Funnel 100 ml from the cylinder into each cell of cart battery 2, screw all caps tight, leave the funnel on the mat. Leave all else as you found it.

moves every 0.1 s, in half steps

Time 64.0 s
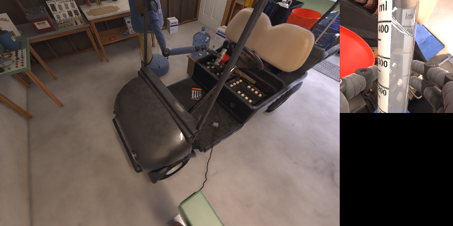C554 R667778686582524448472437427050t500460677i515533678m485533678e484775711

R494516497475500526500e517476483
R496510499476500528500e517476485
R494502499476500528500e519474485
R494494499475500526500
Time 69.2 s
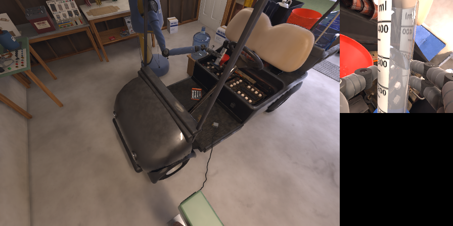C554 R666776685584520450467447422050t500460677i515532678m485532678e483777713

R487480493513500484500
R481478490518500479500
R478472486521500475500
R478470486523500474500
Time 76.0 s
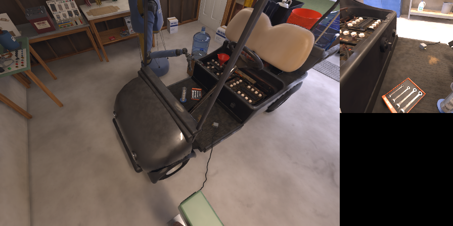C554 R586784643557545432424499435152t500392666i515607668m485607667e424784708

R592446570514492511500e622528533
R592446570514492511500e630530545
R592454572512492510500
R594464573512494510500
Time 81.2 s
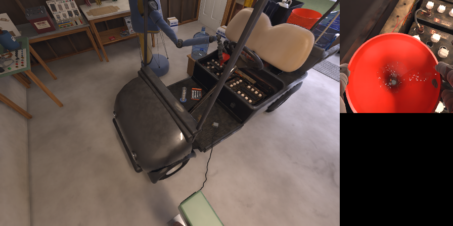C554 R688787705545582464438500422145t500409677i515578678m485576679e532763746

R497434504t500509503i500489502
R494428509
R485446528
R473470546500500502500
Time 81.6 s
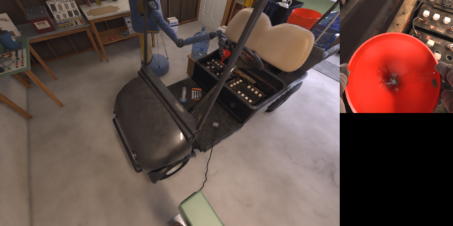C554 R686774707545582464438501422145t500409677i515577678m485576679e533761746

R468496553
R468514549
R482530531
R494536511e488510498
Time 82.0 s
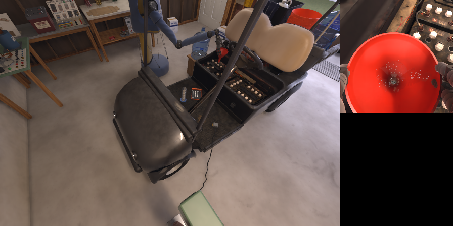C554 R681777717545582464438500422145t500409677i515577678m485576679e529768748

R498524502
hold
hold
hold
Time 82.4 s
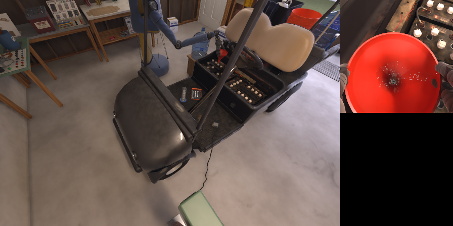C554 R680781717545582464438500422145t500409677i515577678m485576679e528768748

R499498504
R499502506t500509503i500488503
R497506504
R498508502
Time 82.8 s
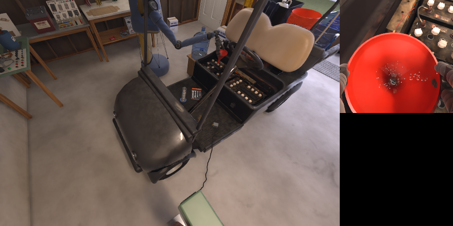C554 R680782718545582464438500422145t500408676i515577679m485575679e527769748

R498510502
R498510502
hold
hold
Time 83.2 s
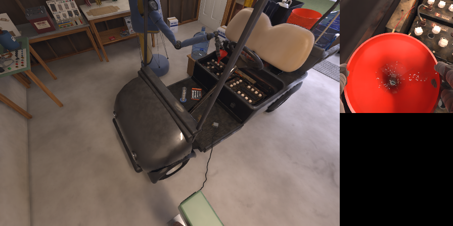C554 R680784717545582464438500422145t500408676i515576679m485575679e527769748

R500502502
hold
R500500502
R500490500
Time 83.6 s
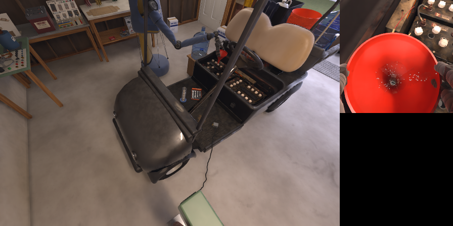C554 R680784717545582464438500422145t500408676i515576679m485575679e527769748

R501482496
R501482496
hold
R497498504
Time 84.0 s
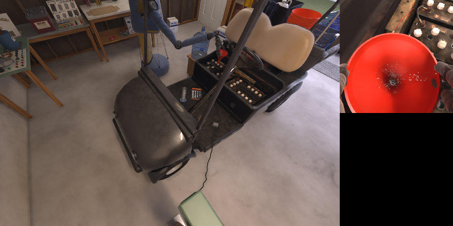C554 R681782717545582464438500422145t500408676i515576679m485575679e528768748

R498504502
R500510502
R500510502
R498506502
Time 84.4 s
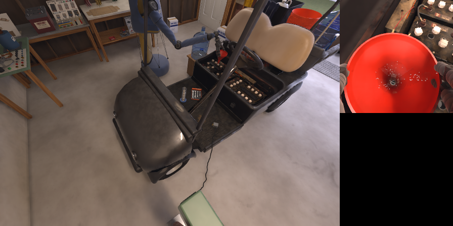C554 R681784717544582464438500422145t500408676i515576679m485575679e527769748

hold
hold
hold
R499508504
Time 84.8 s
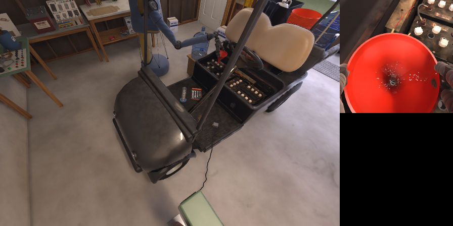C554 R681785717545582464438500422145t500408676i515576679m485575679e527769748

R499520508498500498500
R496524509496500497500
R494520509494500497500
R497514506
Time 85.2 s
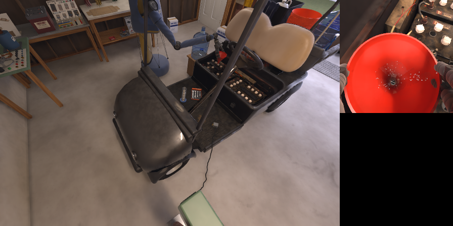C554 R680790718546581462438499422145t500408676i515576679m485575679e524771747

R498510502
hold
hold
hold
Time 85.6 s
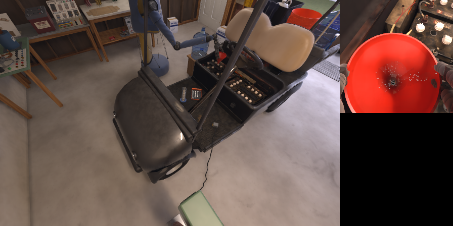C554 R680792718546580462438498422145t500408676i515576679m485575679e524771746

Rt500505502i500494501m500496501
Rt500501500i500500501m500500501
Rt500498500i500502500m500502500
Rt500497500i500502500m500502500
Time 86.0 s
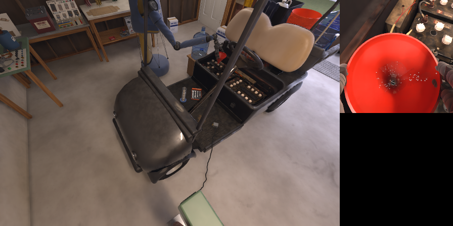C554 R680792718546580462438499422148t500407675i515579679m485577679e524772746

Rt500496499i500503500m500503500
Rt500494497i500508500m500508500
Rt500486490i500521493m500523493
Rt500482487i500524489m500526489
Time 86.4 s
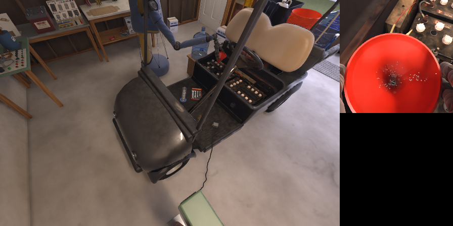C554 R680792718546580462438499422152t500399672i515588678m485587678e524772747

Rt500489492m500520489
Rt500498498
Rt500503502
Rt500504502
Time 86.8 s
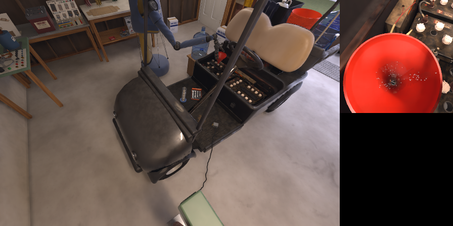C554 R680792718546580462438499422152t500390665i515606668m485606668e524772747

Rt500502501
hold
R495490505
R488480510
